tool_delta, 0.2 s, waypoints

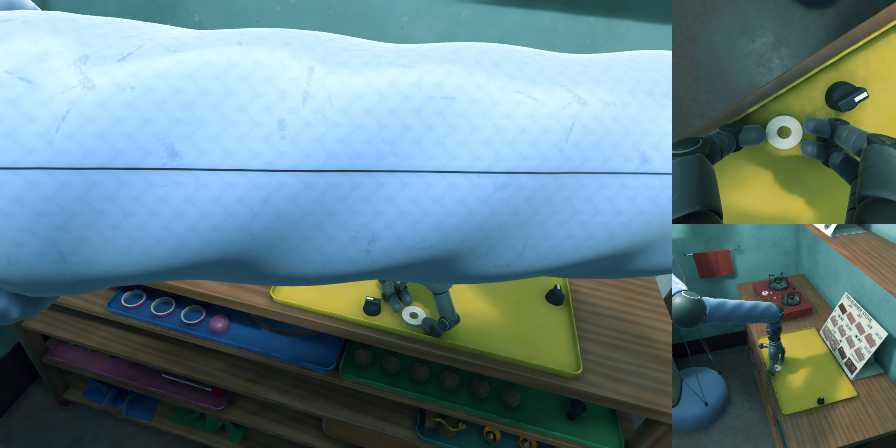R 181 665 577, -1 100 0, -64 0 77, 42, tips 0 -33 158, 15 32 160, -15 31 160. Base. Camera 677, 3 61 79, 100 -5 0

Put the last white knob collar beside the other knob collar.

R500500500500500500493t500506500i500495500m500496500 B500500500
